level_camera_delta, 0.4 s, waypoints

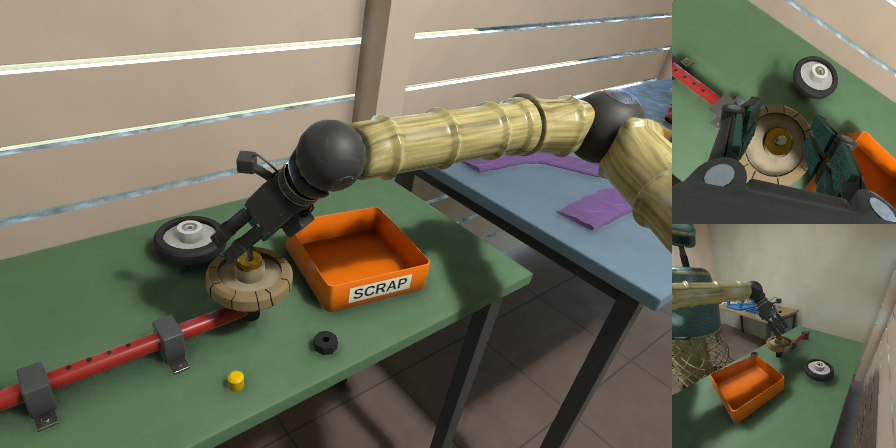R -102 451 645, -52 79 33, 54 0 84, 65. Camera 628, 5 54 84, 100 -9 0

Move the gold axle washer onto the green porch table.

R501514502500500500478
